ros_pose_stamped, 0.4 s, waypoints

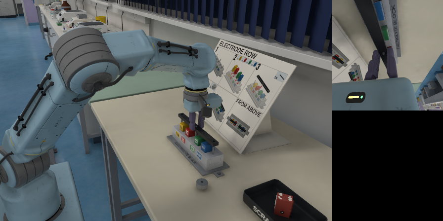R 531 -105 95, -1 0 -100, -100 0 1, 17. Base. Camera 153 -728 484, 38 82 -43, 91 -42 -1
pose: {position: {x: 0.5313, y: -0.1049, z: 0.0945}, orientation: {x: 0.706, y: -0.708, z: -0.001, w: 0.004}}
gripper: {position: 0.0171}
base: {forward: 0.0000, left: 0.0000, turn_left: 0.000}

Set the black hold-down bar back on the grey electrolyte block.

pose: {position: {x: 0.5313, y: -0.1049, z: 0.0831}, orientation: {x: 0.706, y: -0.708, z: -0.001, w: 0.004}}
gripper: {position: 0.0003}
base: {forward: 0.0000, left: 0.0001, turn_left: 0.000}
